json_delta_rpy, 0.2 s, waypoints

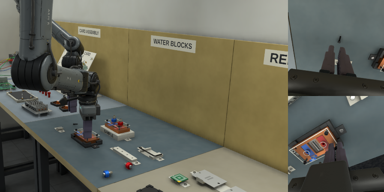R 268 -40 48, -1 0 -100, -33 -95 0, 7. L 328 216 73, 0 0 -100, -4 -100 0, 12. Base. Camera -278 -1084 505, 59 76 -25, 79 -61 3

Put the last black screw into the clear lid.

{"right": {"position": {"x": 0.1, "y": 0.2, "z": 0.0}, "rotation": {"roll": -0.6, "pitch": 0.0, "yaw": -1.2}, "grip": 0.17}, "left": {"position": {"x": 0.3, "y": -0.5, "z": 0.8}}, "base": {"forward": -0.1, "left": -0.2, "turn_left": 0.0}}
